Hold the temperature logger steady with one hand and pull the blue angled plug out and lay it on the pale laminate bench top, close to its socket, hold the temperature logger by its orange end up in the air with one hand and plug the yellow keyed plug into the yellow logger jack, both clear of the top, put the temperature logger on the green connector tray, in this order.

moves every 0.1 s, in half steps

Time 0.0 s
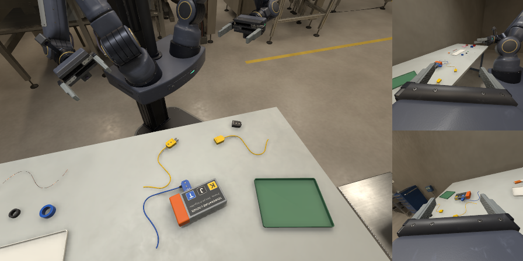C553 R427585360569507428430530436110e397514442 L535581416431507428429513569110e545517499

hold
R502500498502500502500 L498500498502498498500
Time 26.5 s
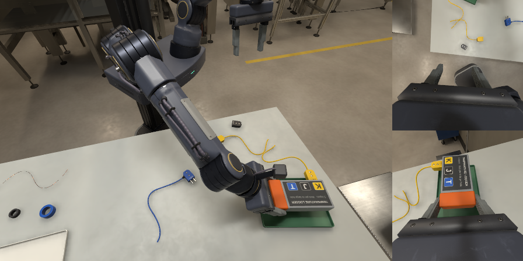C553 R556632292572570500500499400079e469557348 L544580388508597475403501474071e548520481

R501530496
R500532498
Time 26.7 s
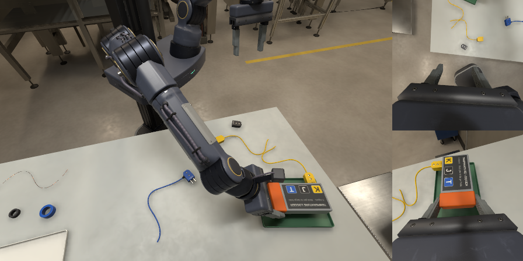C553 R556636291572570499499499400079e469560347 L544580388508597475403501474071e548520481

R500530500
R502522502
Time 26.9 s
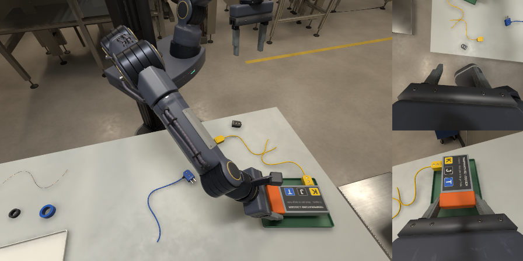C553 R556639291572569499499499400079e470562347 L544580388508597475403501474071e548520481

R500516502
R500506502
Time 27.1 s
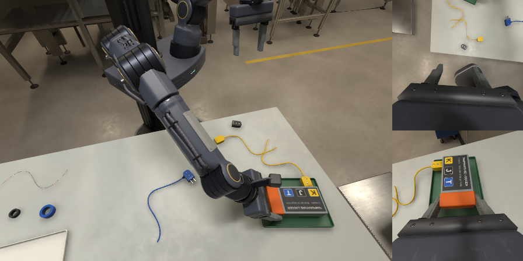C553 R556641291572569499500499400079e470564346 L544580388508597475403501474071e548520481

hold
R500500502
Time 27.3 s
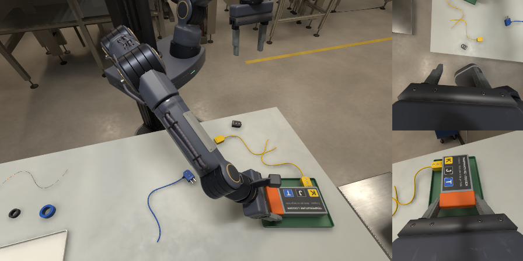C553 R556641291572569499499499400079e470564346 L544580388508597475403501474071e548520481

hold
hold
R500500502500500500511
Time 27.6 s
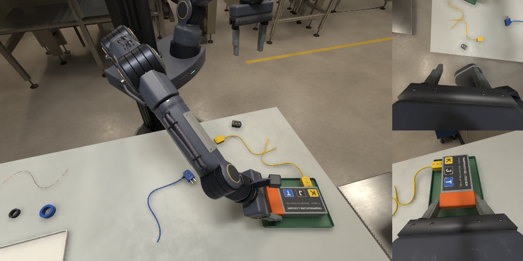C553 R556641291572569499499500400079e470564346 L544580388508597475403501474071e548520481

hold
hold
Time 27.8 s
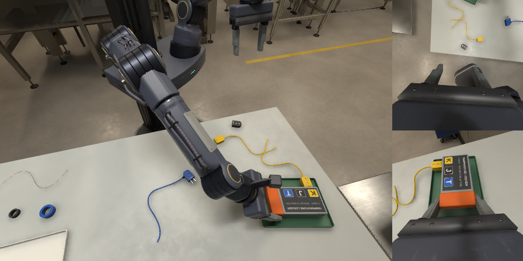C553 R556641291572570500499500400079e470564346 L544580388508597475403501474071e548520481

hold
hold
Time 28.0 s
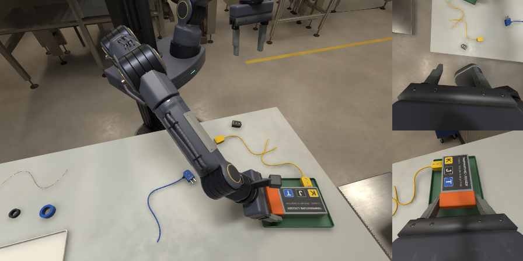C553 R556641291572570500500500400090e470564346 L544580388508597475403501474071e548520481

hold
R499494504
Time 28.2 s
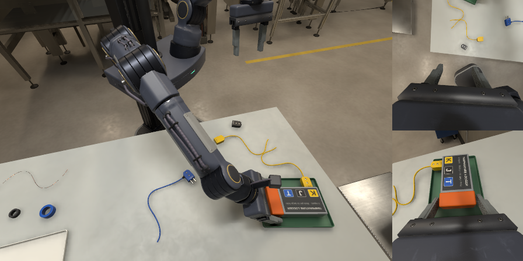C553 R556641291572570500500500400090e470565346 L544580388508597475403501474071e548520481

R497486503
R493470503
